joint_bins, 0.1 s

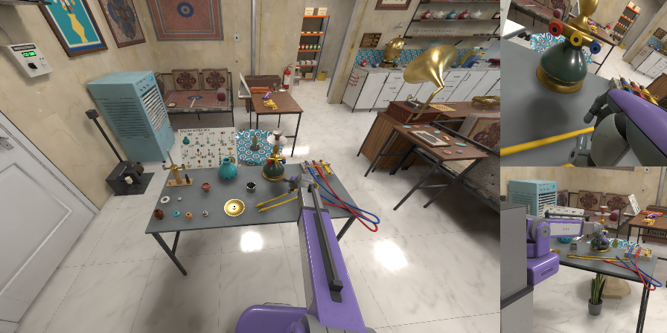R joints 6 80 109 8 -43 5, 747 -32 77, 3 19 -98, 98 -20 -1, 6, tips 18 30 104, 18 66 105, 6 36 87, -9 31 78, -18 32 70. Torso joints 629. Base. Camera 41 175 858, 76 4 -65, 5 -100 0

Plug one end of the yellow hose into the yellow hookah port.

126 127 126 138 125 113 17 128 128 128 128 128 128 128 128 128 128 128 128 128 128 128 128 128 128 128
